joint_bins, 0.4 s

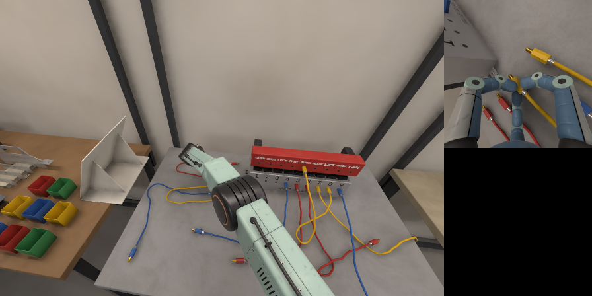R joints -36 72 40 -37 86 -51, 571 261 883, 10 -62 -78, -12 77 -63, 11, tips 0 -10 129, 14 5 132, -14 6 132. Torso joints 305. Base. Camera 53 222 1565, 75 11 -66, 14 -99 0

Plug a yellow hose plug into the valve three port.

128 125 129 128 129 127 0 128 124 130 133 132 132 123 132 132 128 128 128 128
